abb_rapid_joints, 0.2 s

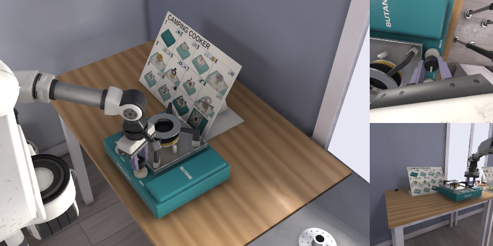R joints -106 107 89 136 77 79 -150, 507 200 119, 0 0 -100, -85 -52 0, 33. Torso joints 599. Base. Camera 294 -622 1089, 29 66 -70, 91 -41 -1
MoveAbsJ [-106.0,106.8,88.8,135.8,77.4,78.7,-150.4], vmax, fine, tool0;
g_MoveTo 32.8;
Set_torso [598.9];
Set_base [0.0,0.0,0.0];

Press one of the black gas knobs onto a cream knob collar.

MoveAbsJ [-105.3,106.9,89.5,136.4,77.8,78.6,-151.6], vmax, fine, tool0;
g_MoveTo 22.9;
Set_base [0.1,0.0,0.0];
